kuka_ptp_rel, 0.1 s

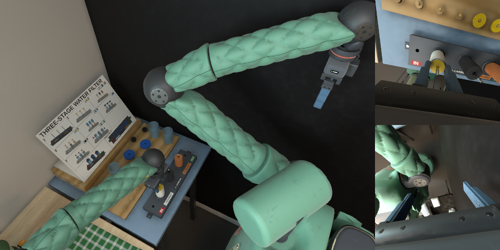R joints 124 -11 23 125 14 110 27, 102 -364 1523, 0 0 -100, 0 -100 0, 110. L joints 102 22 -101 123 -85 79 -77, 538 -80 991, 0 0 -100, 6 -100 0, 31. Torso joints 652. Base. Camera 133 316 2059, 34 -54 -77, -86 -51 -2

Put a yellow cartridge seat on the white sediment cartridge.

L: GRIP(42.1)
